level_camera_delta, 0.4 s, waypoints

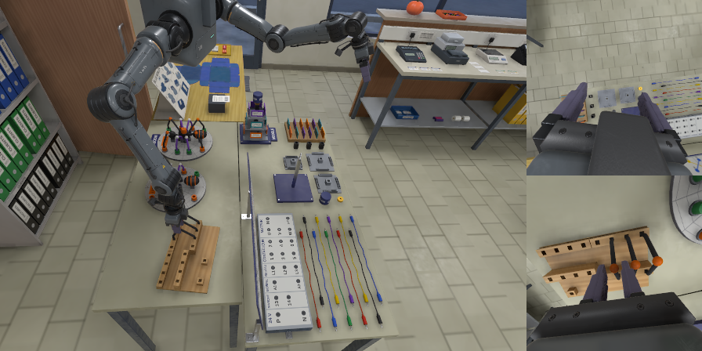R -260 1004 627, 0 100 0, 7 0 100, 28. L 490 543 1147, 50 87 -6, -21 5 -98, 94. Base. Camera 1133, 6 73 68, 100 -8 0

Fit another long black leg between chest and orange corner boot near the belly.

R500515500500500500500 L500500500501500501500 B500500500
